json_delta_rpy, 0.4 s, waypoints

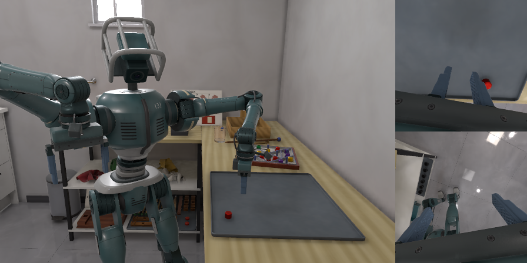R 382 -291 291, 0 0 -100, 0 -100 0, 110. L 379 287 89, 0 1 -100, 69 -73 0, 36. Base. Camera 1091 -431 583, -79 55 -26, 57 82 1

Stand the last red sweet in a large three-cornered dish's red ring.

{"right": {"position": {"x": 0.0, "y": -0.1, "z": 0.0}}, "left": {"position": {"x": 21.9, "y": -85.9, "z": -24.9}, "rotation": {"roll": -0.2, "pitch": 0.1, "yaw": 0.1}}, "base": {"forward": -0.2, "left": 0.1, "turn_left": 0.0}}
